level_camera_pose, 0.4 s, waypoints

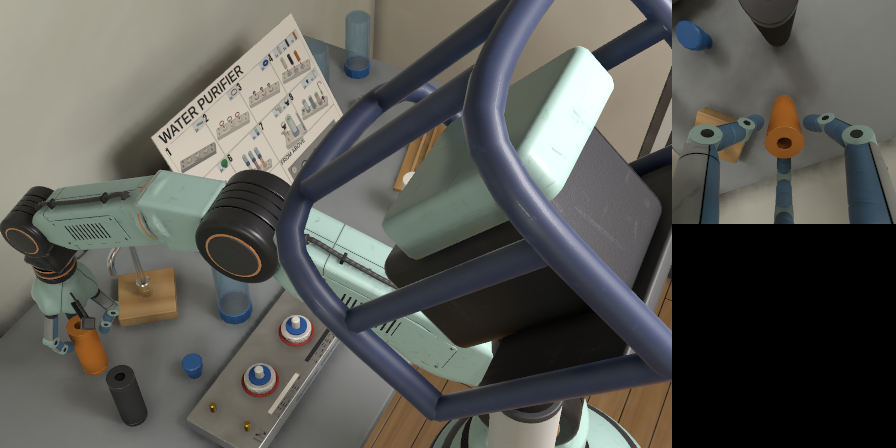R -408 1080 737, 0 100 -1, -99 0 -10, 52, tips 0 -34 146, 29 17 146, -29 17 146. Base. Camera 1189, 0 75 66, 100 0 0
R398770434500600499401500490052t500500500i500500500m500500500 B500500500

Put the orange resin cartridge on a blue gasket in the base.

R398772434500600499401500490050t500503500i498499500m502499500
